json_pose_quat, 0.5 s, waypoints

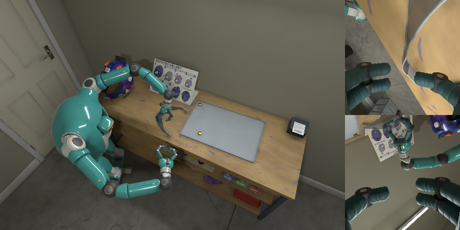R 564 -197 1062, 2 100 -2, -92 3 39, 34, tips 0 -26 130, 12 25 130, -12 25 131. L 529 110 906, -21 -33 -92, 84 43 -34, 30, tips 0 24 129, 12 -23 130, -12 -23 130. Base. Camera 648 -849 2211, -3 62 -79, 100 -1 -5
{"right": {"position": [0.564, -0.197, 1.062], "rotation": [0.395, -0.388, 0.599, 0.578], "gripper": 0.034, "thumb": [0.000, -0.026, 0.130], "index": [0.012, 0.025, 0.130], "middle": [-0.012, 0.025, 0.131]}, "left": {"position": [0.529, 0.110, 0.906], "rotation": [0.006, -0.497, -0.845, 0.198], "gripper": 0.030, "thumb": [0.000, 0.024, 0.129], "index": [0.012, -0.023, 0.130], "middle": [-0.012, -0.023, 0.130]}, "base": [0.000, 0.000, 0.000]}

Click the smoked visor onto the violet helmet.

{"right": {"position": [0.564, -0.197, 1.061]}, "left": {"position": [0.506, 0.135, 0.860], "rotation": [0.010, -0.515, -0.834, 0.198], "thumb": [0.000, 0.024, 0.130]}}
